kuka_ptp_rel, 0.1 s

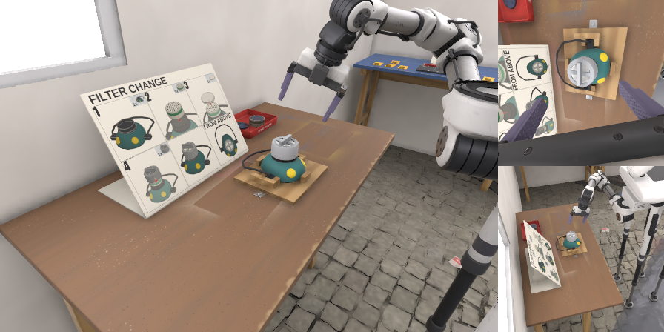R joints 77 110 -57 134 -71 90 139, 594 -12 1041, 34 -1 -94, -91 -25 -33, 110. Torso joints 561. Base. Camera 299 646 1280, 49 -71 -51, -81 -58 2

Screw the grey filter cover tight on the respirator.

; hold
